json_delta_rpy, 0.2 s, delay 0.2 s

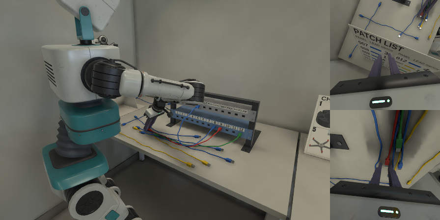R 393 108 17, -9 49 -87, -98 -19 0, 23. L 414 525 269, 24 -24 -94, -70 -71 0, 23. Base. Camera -152 -754 530, 58 73 -36, 78 -62 0

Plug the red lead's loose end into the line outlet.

{"right": {"position": {"x": 1.7, "y": -10.5, "z": 0.1}}}
